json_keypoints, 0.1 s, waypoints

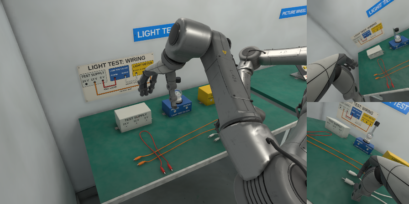R 440 66 33, 13 11 -98, 97 -22 10, 9, tips 17 33 122, 18 68 123, 6 47 80, -11 44 71. L 447 505 453, 0 0 -100, -100 0 0, 104, tips 9 10 133, 25 -112 135, 7 -113 135, -11 -113 131. Base. Camera 46 898 777, 64 -57 -52, -68 -73 -4
{"right": {"points": [423.8, 52.3, 151.5, 425.7, 69.1, 31.8, 453.5, 62.7, 34.8], "thumb": [16.8, 32.9, 121.8], "index": [18.3, 68.2, 123.1], "middle": [6.5, 47.1, 79.9], "ring": [-10.5, 43.8, 71.2]}, "left": {"points": [447.7, 504.9, 573.0, 385.6, 504.8, 453.1, 509.3, 504.7, 452.8], "thumb": [8.8, 9.9, 133.1], "index": [24.9, -112.5, 134.8], "middle": [6.5, -112.5, 135.3], "ring": [-11.4, -113.2, 131.3]}, "base": [0.0, 0.0, 0.000]}

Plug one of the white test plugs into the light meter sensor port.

{"right": {"points": [427.1, 65.9, 125.4, 428.8, 81.9, 5.6, 456.8, 75.7, 8.7], "thumb": [16.2, 32.5, 121.1], "index": [18.0, 68.3, 123.1], "middle": [6.2, 46.5, 80.3], "ring": [-10.5, 43.9, 71.3]}, "left": {"points": [448.2, 504.9, 572.7, 386.2, 504.8, 452.8, 509.9, 504.8, 452.7]}, "base": [0.3, -0.4, 0.001]}
